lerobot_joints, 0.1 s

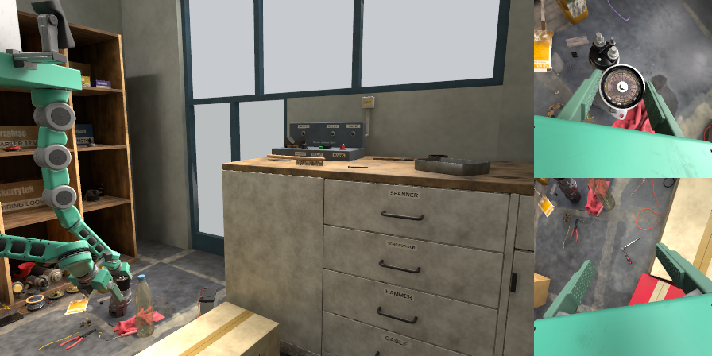R joints -9 -21 25 77 64 -96 125, 336 -41 424, -6 57 -82, 100 -2 -9, 104. L joints 60 -9 -1 44 83 32 114, 48 543 197, -15 66 -74, 98 21 -1, 67. Torso joints 49. Base. Camera 1026 -1031 988, -13 98 -15, 99 13 -1
{"right_j1.pos": -9.4, "right_j2.pos": -21.4, "right_j3.pos": 25.0, "right_j4.pos": 76.8, "right_j5.pos": 64.5, "right_j6.pos": -96.1, "right_j7.pos": 125.3, "right_grip.pos": 100, "left_j1.pos": 60.2, "left_j2.pos": -8.6, "left_j3.pos": -1.1, "left_j4.pos": 44.3, "left_j5.pos": 83.0, "left_j6.pos": 31.6, "left_j7.pos": 114.3, "left_grip.pos": 64, "t1.pos": 49.4, "forward.pos": 0.0, "left.pos": 0.0, "turn_left.pos": 0.0}

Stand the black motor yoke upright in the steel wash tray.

{"right_j1.pos": -9.4, "right_j2.pos": -21.4, "right_j3.pos": 25.0, "right_j4.pos": 76.9, "right_j5.pos": 64.5, "right_j6.pos": -96.1, "right_j7.pos": 125.3, "right_grip.pos": 100, "left_j1.pos": 60.2, "left_j2.pos": -17.6, "left_j3.pos": 5.3, "left_j4.pos": 52.7, "left_j5.pos": 93.4, "left_j6.pos": 32.4, "left_j7.pos": 102.1, "left_grip.pos": 52, "t1.pos": 49.5, "forward.pos": 0.3, "left.pos": 0.1, "turn_left.pos": 0.0}
